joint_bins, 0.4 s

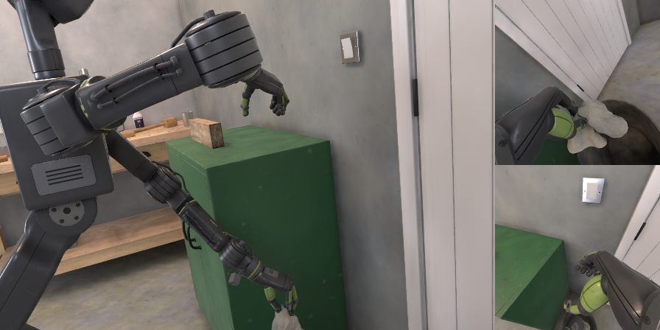R joints 106 41 -92 113 -106 53 -89, 489 -8 1073, -4 57 -82, 100 6 0, 65, tips 15 7 124, 21 86 126, 4 87 126, -13 86 121, -27 88 109. L joints 37 1 -93 40 -16 -17 84, 470 -43 501, 11 -9 -99, -85 51 -14, 1, tips 16 -35 125, 21 -51 126, 8 -50 127, -13 -47 121, -27 -49 109. Torso joints 377. Camera 111 -957 1172, 31 92 -23, 93 -35 -14

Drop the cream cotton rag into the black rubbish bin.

128 128 128 128 128 128 128 173 128 128 128 128 128 128 128 128 128 128 128 128 128 128 128 128 129 128 129 128 128 128 0 128 128 128 128 128 128 128 128 128 128 128 128 128 128 128 128
